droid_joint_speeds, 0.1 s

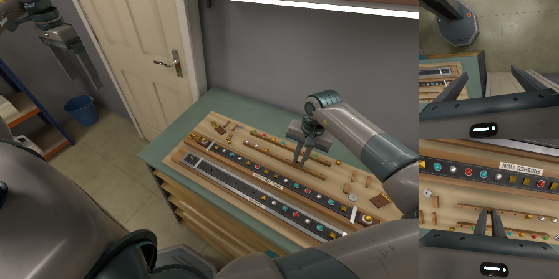R joints 77 47 -82 97 -99 89 -127, 625 -299 43, 0 0 -100, 7 100 0, 13. L joints 118 73 -84 124 -63 112 -123, 402 397 334, 0 0 -100, 0 100 0, 128. Torso joints 712. Base. Camera 118 -285 666, 54 39 -74, 51 -86 -8

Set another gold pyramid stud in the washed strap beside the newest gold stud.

[0.13, 0.04, 0.07, 0.15, 0.12, 0.17, 0.10, 1.00, 0.00, 0.00, 0.00, 0.00, 0.00, 0.00, 0.00, 0.00, 0.000, 0.000, 0.000, 0.00]
